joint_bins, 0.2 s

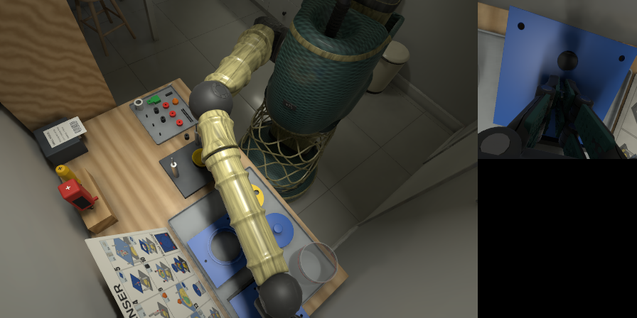R joints 108 -9 71 56 118 76 -11, 831 324 41, 4 12 -99, 95 -32 0, 7. Torso joints 472. Camera 916 192 879, -42 -22 -88, -60 80 9

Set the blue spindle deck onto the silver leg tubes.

128 129 128 129 128 128 128 0 128
